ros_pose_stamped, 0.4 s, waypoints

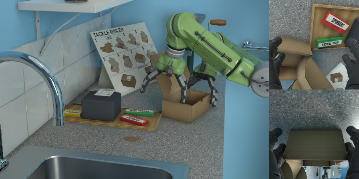R 471 -29 33, 13 54 -83, -98 18 -4, 124, tips 19 -69 147, 18 70 147, -18 73 146, -18 -70 147. L 530 210 121, 26 -16 -95, 94 26 21, 124, tips 18 70 146, 18 -70 146, -18 -70 146, -18 70 146. Base. Camera 121 1423 532, 37 -88 -30, -92 -40 1
right_pose: {position: {x: 0.4709, y: -0.0290, z: 0.0327}, orientation: {x: -0.617, y: 0.731, z: 0.174, w: 0.234}}
right_gripper: {position: 0.1237}
right_thumb: {thumb_x: 0.0187, thumb_y: -0.0692, thumb_z: 0.1466}
right_index: {index_x: 0.0184, index_y: 0.0704, index_z: 0.1469}
right_middle: {middle_x: -0.0184, middle_y: 0.0732, middle_z: 0.1463}
right_ring: {ring_x: -0.0184, ring_y: -0.0701, ring_z: 0.1470}
left_pose: {position: {x: 0.5301, y: 0.2101, z: 0.1205}, orientation: {x: 0.610, y: 0.777, z: 0.015, w: 0.153}}
left_gripper: {position: 0.1245}
left_thumb: {thumb_x: 0.0184, thumb_y: 0.0704, thumb_z: 0.1463}
left_index: {index_x: 0.0184, index_y: -0.0700, index_z: 0.1464}
left_middle: {middle_x: -0.0184, middle_y: -0.0702, middle_z: 0.1465}
left_ring: {ring_x: -0.0184, ring_y: 0.0701, ring_z: 0.1463}
base: {forward: 0.0000, left: 0.0000, turn_left: 0.000}

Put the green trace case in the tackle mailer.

right_pose: {position: {x: 0.4705, y: -0.0300, z: 0.0326}, orientation: {x: -0.617, y: 0.731, z: 0.174, w: 0.233}}
right_gripper: {position: 0.0989}
right_thumb: {thumb_x: 0.0187, thumb_y: -0.0565, thumb_z: 0.1493}
right_index: {index_x: 0.0184, index_y: 0.0497, index_z: 0.1505}
right_middle: {middle_x: -0.0184, middle_y: 0.0512, middle_z: 0.1504}
right_ring: {ring_x: -0.0184, ring_y: -0.0500, ring_z: 0.1506}
left_pose: {position: {x: 0.5523, y: 0.1966, z: 0.1176}, orientation: {x: 0.605, y: 0.783, z: 0.006, w: 0.147}}
left_gripper: {position: 0.1242}
left_thumb: {thumb_x: 0.0184, thumb_y: 0.0701, thumb_z: 0.1460}
left_index: {index_x: 0.0184, index_y: -0.0702, index_z: 0.1464}
left_middle: {middle_x: -0.0184, middle_y: -0.0701, middle_z: 0.1461}
